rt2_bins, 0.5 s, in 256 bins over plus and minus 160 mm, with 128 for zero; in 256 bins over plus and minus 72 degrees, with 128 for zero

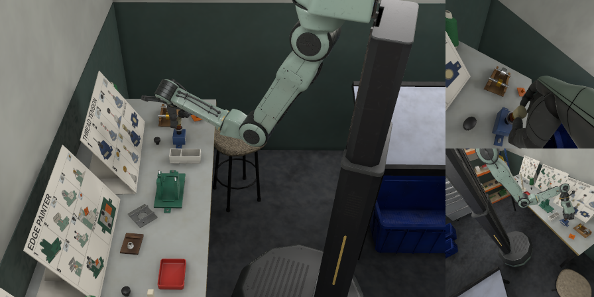R 596 -165 98, 0 1 -100, 4 -100 -1, 16, tips 23 32 129, 23 81 131, 8 53 89, -13 48 79. Base. Camera -103 1222 1313, 26 -70 -66, -94 -34 -1

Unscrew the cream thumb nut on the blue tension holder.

0 128 130 128 128 128 70 234 127 132 128 128 124 128 128 128 128 128 128 128 128 128 128
